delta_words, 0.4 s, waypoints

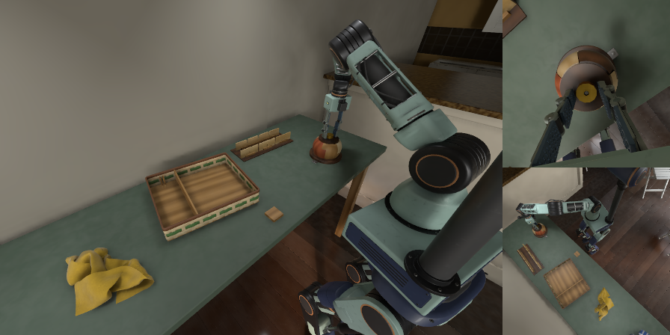R 374 514 967, 0 100 0, 96 0 27, 44. Base. Camera 643, -1 60 80, 100 1 0

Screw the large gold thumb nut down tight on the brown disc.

R right 0 ccw 21 close 40 B500500500
